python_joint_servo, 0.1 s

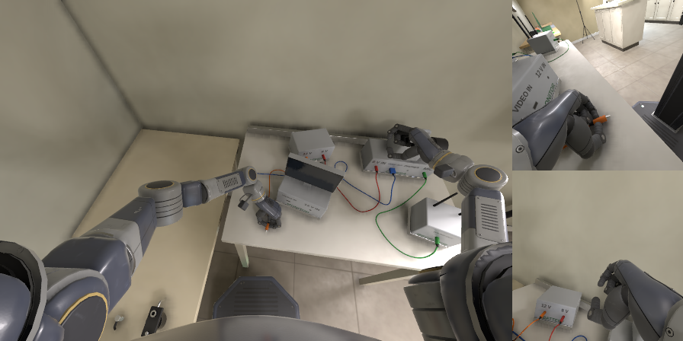R joints 87 44 -65 73 110 -54 -50, 539 -422 289, 49 50 -71, 82 0 57, 12, tips 17 28 106, 18 66 108, 7 44 74, -10 40 66, -21 39 59. L joints -2 48 -89 33 111 -65 -81, 359 -47 -3, -36 10 -93, 27 96 0, 0, tips 18 -36 105, 19 -56 107, 6 -44 70, -10 -40 62, -21 -40 56. Torso joints 778. Base. Head 0 56. Camera 105 -2 777, 56 0 -83, 0 -100 0
right.servo_j([1.515, 0.774, -1.128, 1.270, 1.923, -0.936, -0.872])
right.gripper.move(0.012)
right.move_thumb(0.017, 0.028, 0.106)
right.move_index(0.018, 0.066, 0.108)
right.move_middle(0.007, 0.044, 0.074)
right.move_ring(-0.010, 0.040, 0.066)
right.move_little(-0.021, 0.039, 0.059)
left.servo_j([-0.030, 0.829, -1.559, 0.571, 1.942, -1.136, -1.411])
left.gripper.move(0.000)
left.move_thumb(0.018, -0.036, 0.105)
left.move_index(0.019, -0.056, 0.107)
left.move_middle(0.006, -0.044, 0.070)
left.move_ring(-0.010, -0.040, 0.062)
left.move_little(-0.021, -0.040, 0.056)
torso.move(0.778)
base.move(0.000, 0.000, 0.000)
head.move(0.002, 0.978)

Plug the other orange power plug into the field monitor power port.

right.servo_j([1.516, 0.773, -1.129, 1.271, 1.923, -0.936, -0.872])
left.servo_j([0.038, 0.851, -1.583, 0.686, 1.905, -1.142, -1.333])
left.move_thumb(0.019, -0.047, 0.099)
left.move_index(0.021, -0.045, 0.101)
left.move_middle(0.006, -0.044, 0.067)
left.move_ring(-0.010, -0.040, 0.059)
left.move_little(-0.021, -0.040, 0.054)
